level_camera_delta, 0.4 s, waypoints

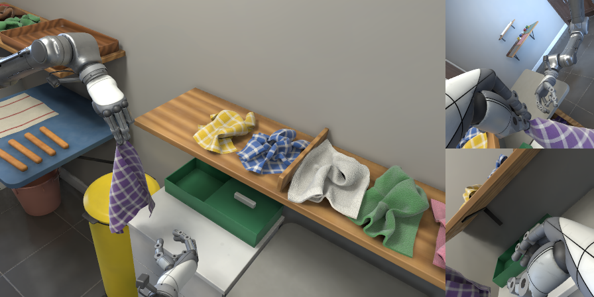R -85 718 560, -44 18 88, 89 -1 45, 26, tips 15 30 134, 26 71 135, 7 72 135, -11 43 71. L -213 506 698, 31 95 -5, -55 22 80, 0, tips 18 -46 135, 26 -56 136, 7 -51 135, -11 -46 60. Base. Camera 1637, 4 60 80, 100 -7 0

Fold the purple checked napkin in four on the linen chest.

R472505504503524502499t499500500m500499500r500500500 L494500513505494491501t502476490i497511496m498510494r500500500 B500500500
